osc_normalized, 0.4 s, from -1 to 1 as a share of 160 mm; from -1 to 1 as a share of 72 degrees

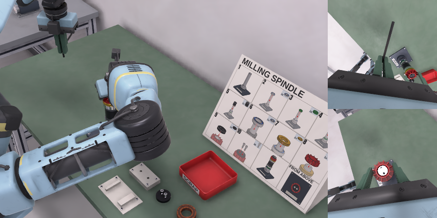R 539 17 191, 17 62 -77, 97 -26 1, 55. L 496 216 272, 1 0 -100, 66 -75 1, 4. Base. Camera -9 -892 1006, 49 59 -64, 77 -64 1

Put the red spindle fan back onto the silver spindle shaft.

[-0.001, 0.001, -0.025, 0.000, 0.000, 0.000, 0.18, 0.000, 0.000, 0.000, 0.000, 0.000, 0.000, 1.00, 0.000, 0.000, 0.000]
